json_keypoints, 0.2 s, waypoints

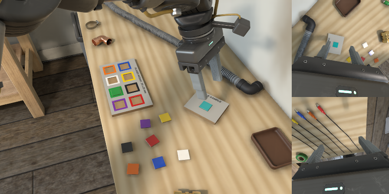R 498 23 114, 0 0 -100, 0 -100 0, 110. L 607 569 103, 20 -28 -94, -81 -59 0, 60. Camera 374 209 526, 15 65 -74, 96 -28 -5
{"right": {"points": [498.1, 23.6, 234.1, 497.9, 88.5, 114.1, 498.0, -41.5, 114.2]}, "left": {"points": [582.5, 601.8, 216.0, 574.5, 545.3, 103.2, 639.2, 592.0, 103.4]}}

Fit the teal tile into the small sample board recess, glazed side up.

{"right": {"points": [497.8, 23.5, 234.3, 497.7, 88.4, 114.3, 497.8, -41.6, 114.3]}, "left": {"points": [574.3, 593.1, 245.8, 565.6, 536.6, 133.1, 630.3, 583.1, 132.9]}}
